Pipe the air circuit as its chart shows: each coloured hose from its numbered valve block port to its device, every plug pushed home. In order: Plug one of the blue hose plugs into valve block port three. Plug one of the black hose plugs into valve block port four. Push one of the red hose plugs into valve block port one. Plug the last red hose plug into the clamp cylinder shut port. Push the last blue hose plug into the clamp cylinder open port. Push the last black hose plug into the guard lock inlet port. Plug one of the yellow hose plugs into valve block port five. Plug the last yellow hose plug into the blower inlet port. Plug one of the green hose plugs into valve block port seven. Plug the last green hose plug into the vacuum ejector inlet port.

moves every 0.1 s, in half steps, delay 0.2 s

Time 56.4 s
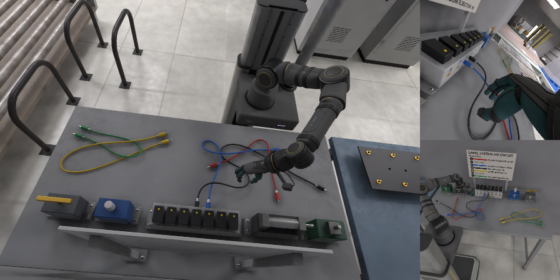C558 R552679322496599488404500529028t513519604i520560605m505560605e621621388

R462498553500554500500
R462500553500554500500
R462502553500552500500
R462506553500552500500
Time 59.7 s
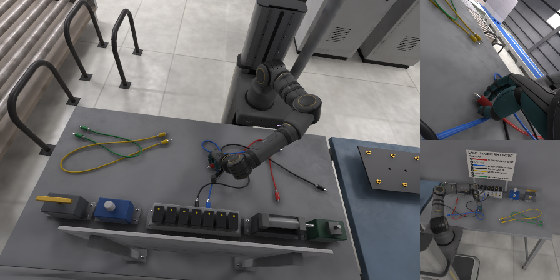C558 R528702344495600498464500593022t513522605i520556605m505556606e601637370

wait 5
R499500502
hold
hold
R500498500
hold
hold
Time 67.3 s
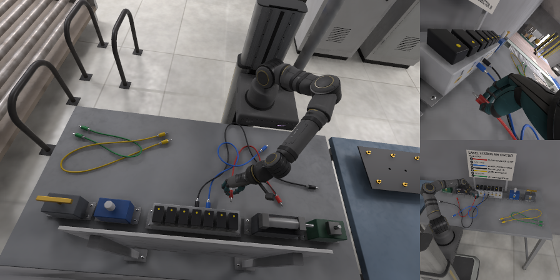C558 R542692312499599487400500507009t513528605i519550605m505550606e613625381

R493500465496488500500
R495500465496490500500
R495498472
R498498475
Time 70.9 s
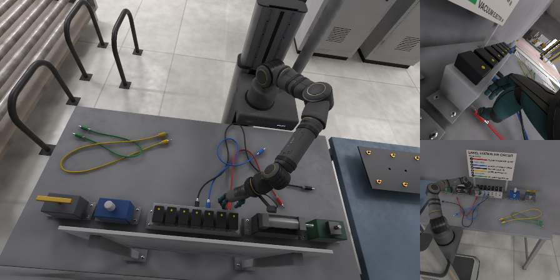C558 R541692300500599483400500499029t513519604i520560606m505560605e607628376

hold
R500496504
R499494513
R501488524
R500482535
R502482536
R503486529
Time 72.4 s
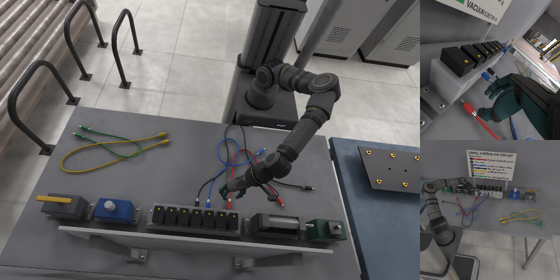C558 R541688308500599483400500499029t513519604i520560606m505560605e611622381

R499494502
R498488504
R499476506
R499466513
R500462526e515480522
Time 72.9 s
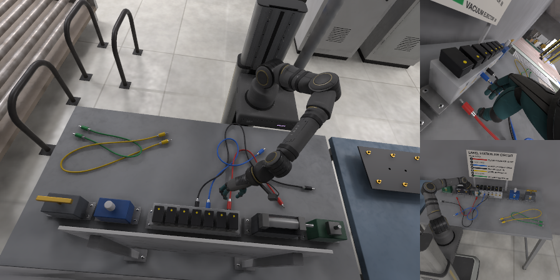C558 R541687308500599483400500499029t513519604i520560606m505560605e611622381

R501464538e520474530
R502472542
R502480536
R501490524
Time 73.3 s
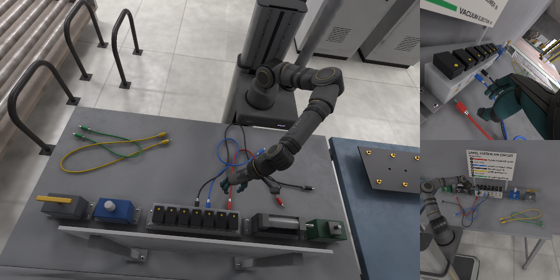C558 R541681313500599483400500499029t513519604i520560606m505560605e613618385

R501496513
hold
hold
hold
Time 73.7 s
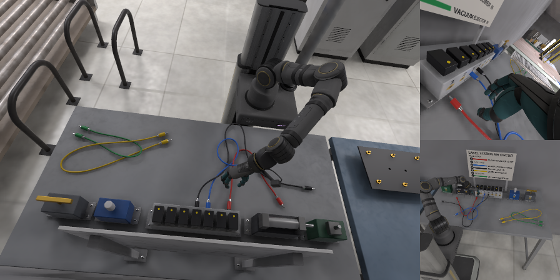C558 R542680316500599483400500499029t513519604i520560606m505560605e614616387

hold
B500496500
B500484500
B500468500
B500455500
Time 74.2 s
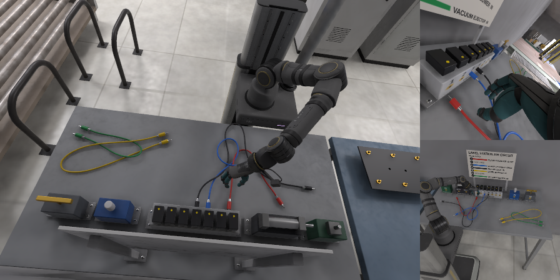C558 R540680316500599483400500499029t513519604i520560606m505560605e612616388

B500451500
B500454501
B500465501
B500482500
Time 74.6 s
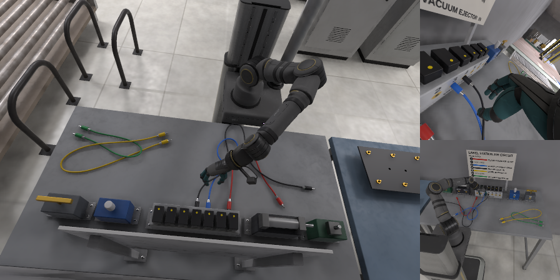C558 R519680318500599483400500499029t513519604i520560606m505560605e592616389

hold
hold
hold
hold
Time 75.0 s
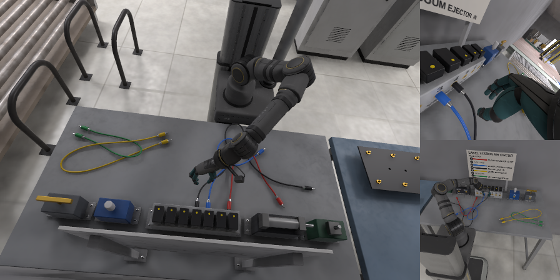C558 R516680318500599483400500499029t513519604i520560606m505560605e588616389

hold
hold
R501500498500496500500
R501498498502488501500
R506498496502476501500
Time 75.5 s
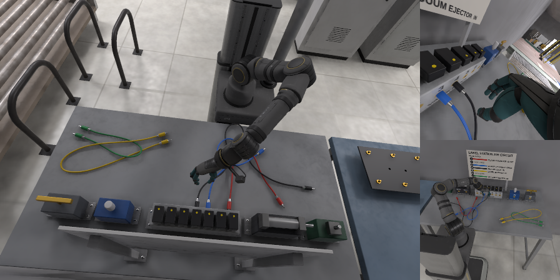C558 R515680318500599483400500499029t513519604i520560606m505560605e588616389

R509498495504466500500
R512498492504458500500
R513498490504452500500
R514496488504450502500
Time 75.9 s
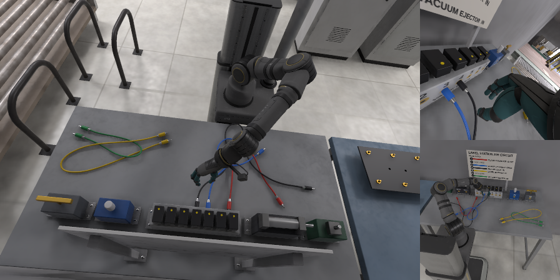C558 R517680317502599486401500483029t513519604i520560606m505560605e586612392

R513496490504448502500
R516496489504448502500
R515496491504448502500
R516494489506448502500
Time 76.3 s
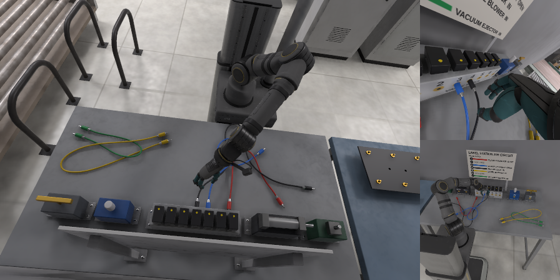C558 R519679316505599489410500457029t513519604i520560606m505560605e580606395

R516494489505448504500
R516496489503450503500
R515496491503450503500
R515496491503448503500
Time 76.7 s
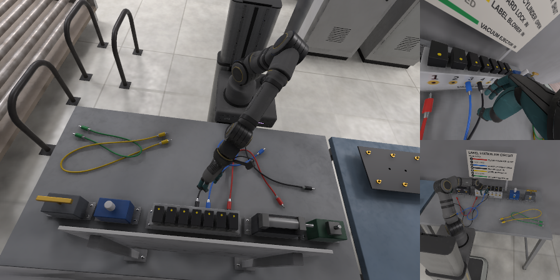C558 R522679314506600493425500434029t513519604i520560606m505560605e573600399

R515496491503448503500
R516496489503448503500
R516496489503448503500
R516498489501448503500
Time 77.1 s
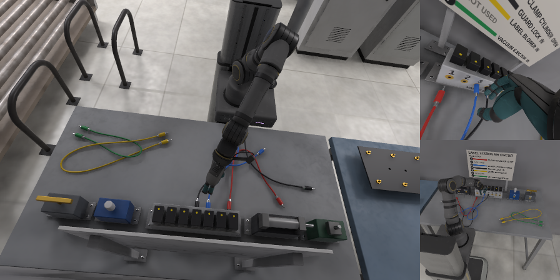C558 R524679313505600497446500416029t513519604i520560606m505560605e564597401

R515498491500448504500
R517498492500448504500
R517498492500448504500
R517498492500448504500
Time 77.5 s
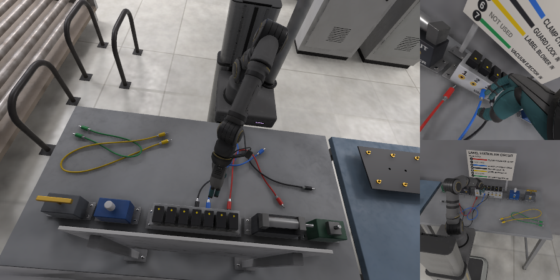C558 R527679312503600499472500404029t513519604i520560606m505560605e556596403

R515498491500448504500
R515498491500448504500
R517500492500448504500
R517500492498448504500
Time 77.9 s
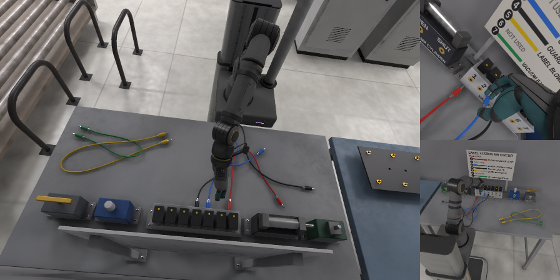C558 R529678310500600500500500400029t513519604i520560606m505560605e551596402

R517500492498448504500
R517500492498448504500
R517498492498448506500
R517500492498448506500
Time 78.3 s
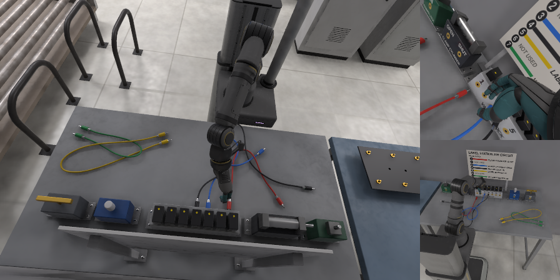C558 R532678309498600499527500404029t513519604i520560606m505560605e547598400

R517500492498448506500
R515502491498448504500e487520475
R515506491497448503500
R515510491497448503500
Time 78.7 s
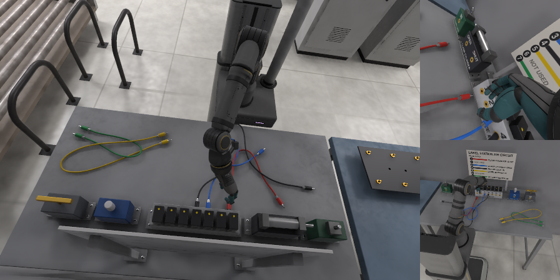C558 R535678308495600497553500415029t513519604i520560606m505560605e544601397

R516512489497448503500
R516512489497448503500
R516514489497448503500
R515514491495448502500
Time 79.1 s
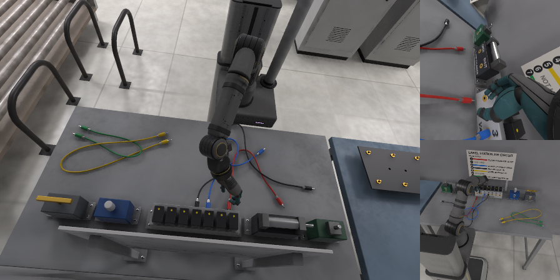C558 R537680306495600494575500434029t513519604i520560606m505560605e541605393

R515516491495448502500
R515516491495450502500
R515518491495450502500
R512524492496456500500
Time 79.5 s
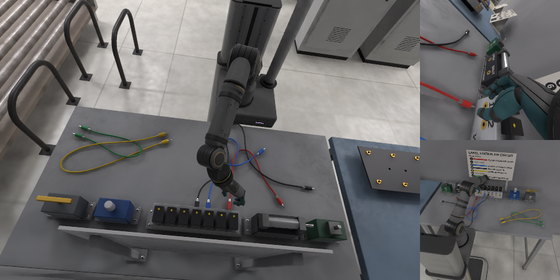C558 R540683305495599490591500457029t513519604i520560606m505560605e538610388

R509532493497464501500
R506536496498476499500
R505532498
R503522499
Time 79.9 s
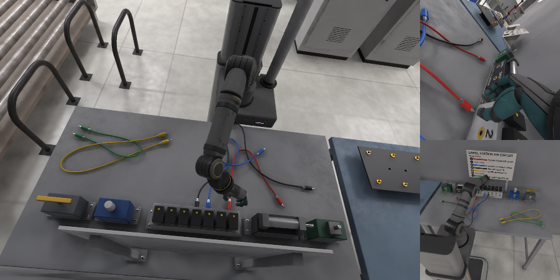C558 R541687303497599488597500477029t513519604i520560606m505560605e537616384

R500512500
hold
hold
hold
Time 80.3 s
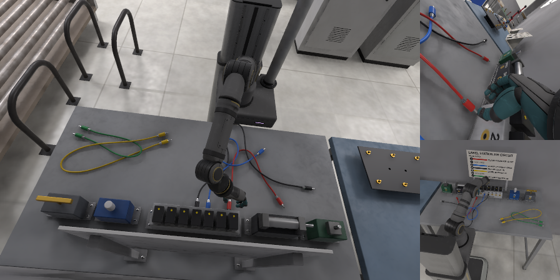C558 R542690303498599487598500480029t513519604i520560606m505560605e536618383

hold
R499506502t500501500i500499500
R500516504499498502500t500506499i500496499m500498499
R499532506499496502500t500502500i500497500m500498500
R501544509500494500500t500503500i500498500
R501548509t501510498i500495499m500495499
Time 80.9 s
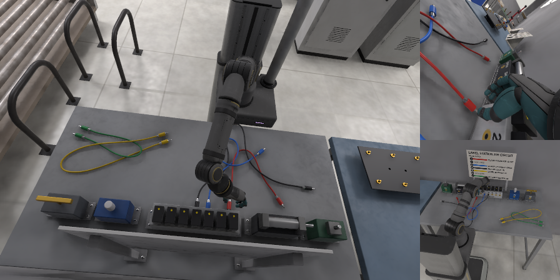C558 R542691303497599487598500480024t513521604i520557605m505559605e536618382

R501546507500496500500t500500501i500499500m501500500
R500542504t500505499i500497499m500497499
R501536503t499495501i500503501m500501501
R499528502m500500501
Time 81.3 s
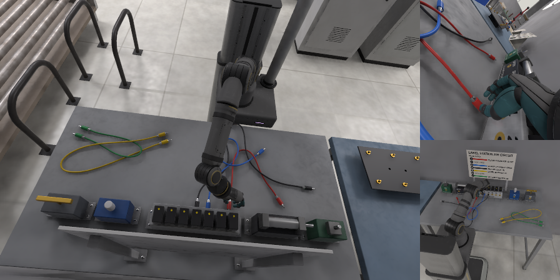C558 R542699305498599487599500483017t513525604i520554605m505557604e535621381

R499518502
R500510500
hold
hold
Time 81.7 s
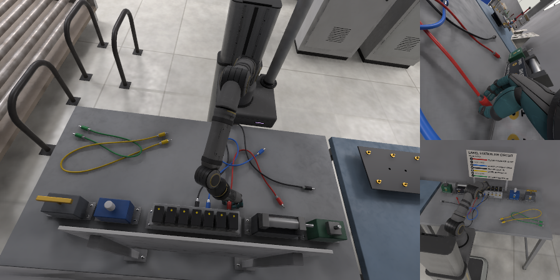C558 R542703305498599487599500483022t512522604i520557606m505557605e535622380

hold
Rt500506500i500495500m500495500
R498502499
Ri500494500m500494500
Rt500505500i500493500m500494500
Rt501500500i500493500m500500499
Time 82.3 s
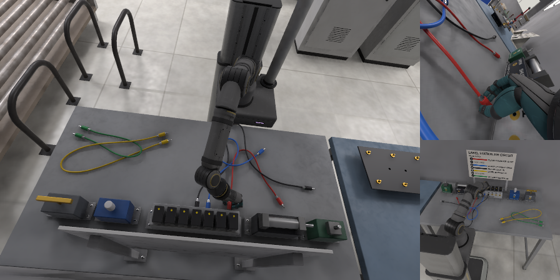C558 R542703305498599487599500483014t512526605i520553606m505553606e535622380

Rt501504499i500497499m500497499
Rt501513496i499494497m499494497
Rt502521493i498491496m499490496
Rt502522491i498490496m499490495
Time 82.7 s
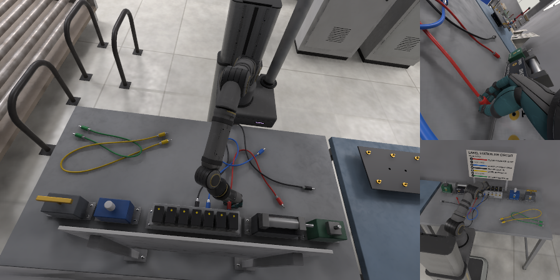C558 R542703305498599487599500483013t513526605i520551606m506551606e535622380

Ri498489496m500489495
R498500499
R498494499
R497482501
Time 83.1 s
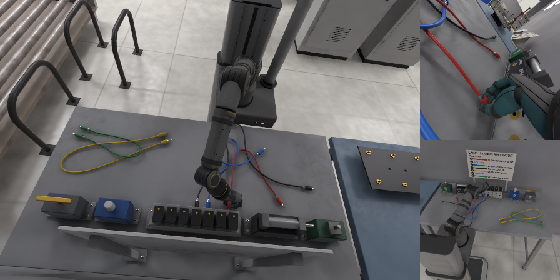C558 R542703305498599487599500483010t513528604i520550606m506551605e535622380

R499460508
R500438520500496500500
R502424542500492500500
R501420559500486500500
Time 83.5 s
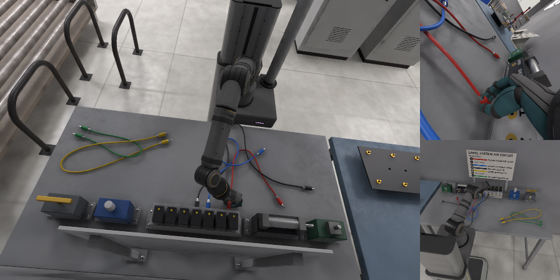C558 R542700305498599487599500483010t513528604i520550606m507551605e535619382

R500438561500486500500
R499462548502486501500
R498486525
R499500506
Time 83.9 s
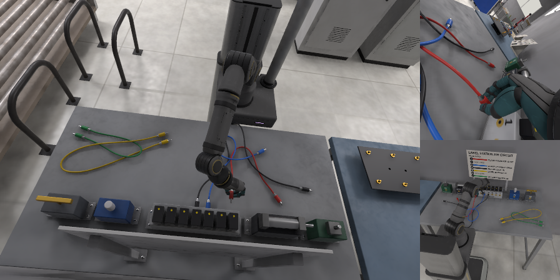C558 R542689313498599486599500489010t513528604i520550606m507551605e536610389

R499506497
R500506496501498498500
R500504496
R500502496
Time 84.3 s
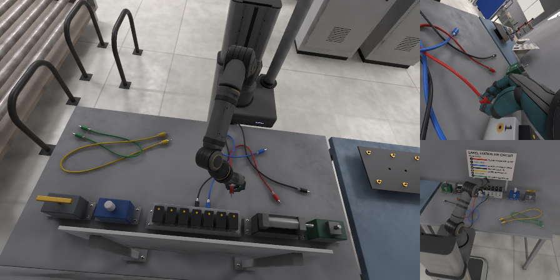C558 R542688315498599487600501492010t513528604i520550606m507551605e536610389

hold
hold
hold
R498502495
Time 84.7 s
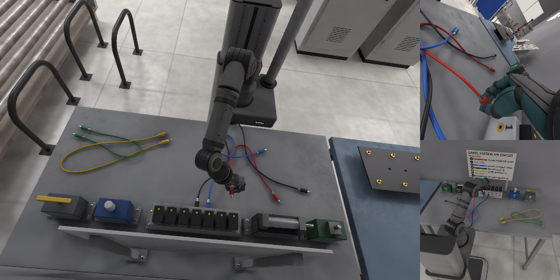C558 R542689314499599487600500493010t513528604i520550606m507551605e536611388

R497506488500502500500
R498512475
R496516463500504500500
R497516457500504500500
R495514456500504500500
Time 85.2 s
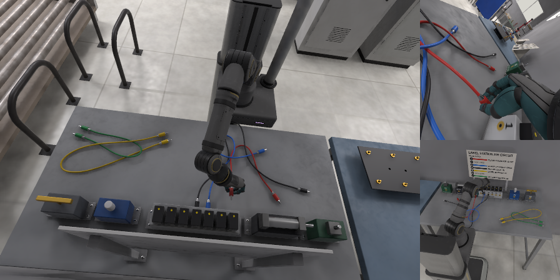C558 R542690312499599487600500492010t513528604i520550606m507551605e535614386

R496510463
R496506470
R498502475
R498500480
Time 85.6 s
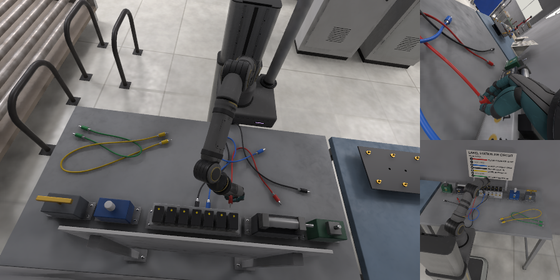C558 R541692306499599487600500491010t513528604i520550606m507551605e535620382

R498498484
R498500488
hold
hold
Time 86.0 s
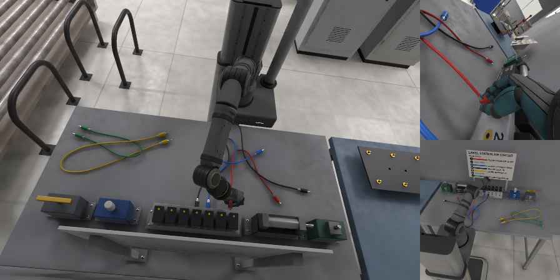C558 R541692303499599487600500490010t513528604i520550606m507551605e535623380

R499498497
hold
hold
hold
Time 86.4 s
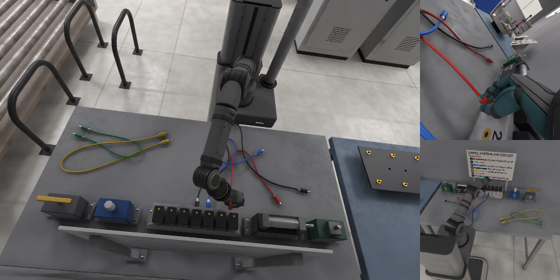C558 R541692302499599487600500491010t513528604i520550606m507551605e535623380

R499500497t504527488i498486494m498486493
Rt504528487i498485494m498485493
R498500495t504529487
R499500493
R499500493
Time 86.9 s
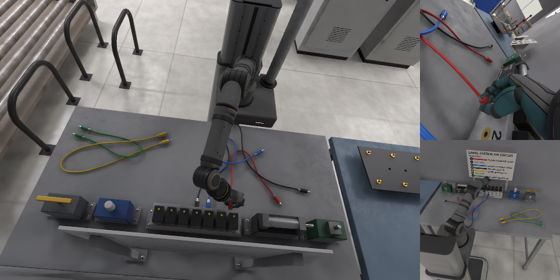C558 R541692302499599487600500491010t513528604i522550605m508550605e535624379

R499500491
R497500488
R494500484
R492502483
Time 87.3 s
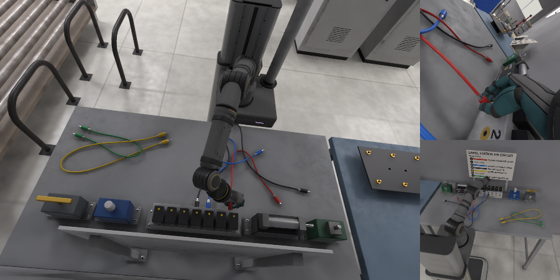C558 R541692301499599487600500491010t514528604i522550606m508551605e535625379

R491502485
R489502484m496484492
R488502486
R490502487
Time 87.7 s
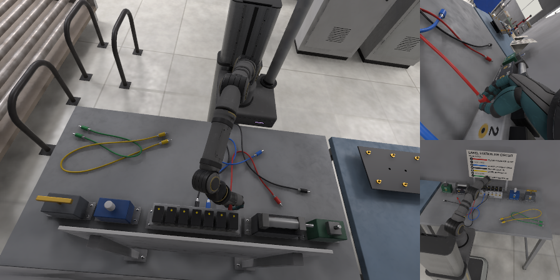C558 R540693300499599488600500491010t515529604i522551606m507551606e535628377

R493500486
R495500487
R497500488t501527487
R495500487
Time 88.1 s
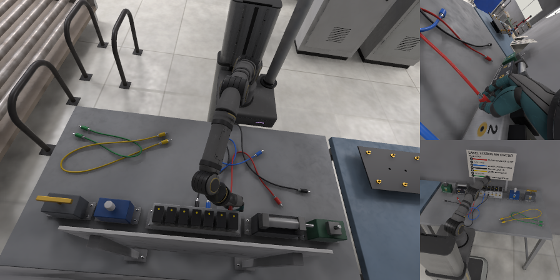C558 R540693299499599488600500491010t515529604i522551606m502552606e535629377

R493500486
Rt500527487i495483493
Rt501527487i495484494m502484492
hold
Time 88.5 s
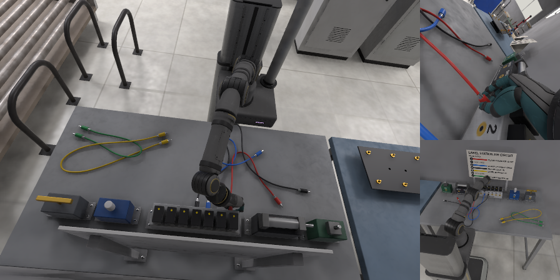C558 R540693299499599488600500492010t515529604i522551606m503552606e535630376

hold
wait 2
R495502496499502502500
R497500501
R498500506
